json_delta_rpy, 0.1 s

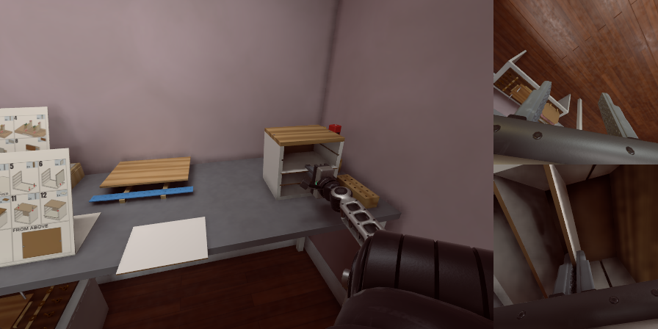R 358 -789 880, 77 -64 0, 0 0 100, 4. L 556 533 957, 16 -1 -99, -1 100 -1, 70. Base. Head -52 25. Camera 97 -73 1243, 56 -71 -43, -79 -62 0

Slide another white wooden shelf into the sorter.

{"right": {"position": {"x": 1.2, "y": -1.6, "z": 0.0}, "grip": 0.00}}
